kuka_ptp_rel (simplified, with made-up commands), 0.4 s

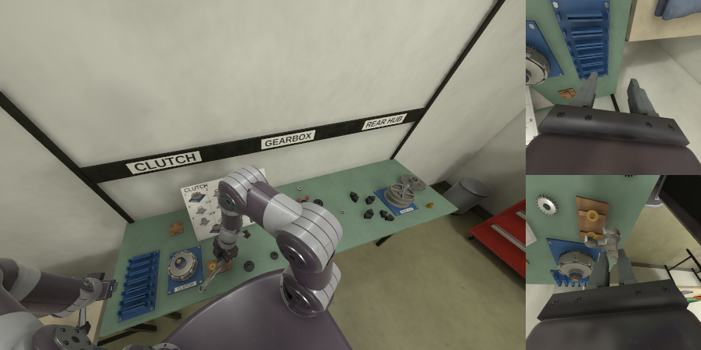R joints -21 15 62 91 68 24 -151, 306 0 132, -11 37 -92, -96 -28 1, 19. L joints 30 17 35 119 0 -19 -50, 385 378 206, 40 23 -88, 27 89 36, 54. Torso joints 828. Base. Camera 13 -36 897, 61 -32 -72, -47 -88 0

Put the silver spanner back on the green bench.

R: PTP_REL {A1 16.90, A2 -0.06, A3 2.48, A4 0.13, A5 0.88, A6 -1.21, A7 -5.38}
R: GRIP(0.0)
L: PTP_REL {A1 0.00, A2 0.44, A3 0.23, A4 -0.26, A5 0.00, A6 -0.41, A7 0.00}
SET_torso({t1 2.6})
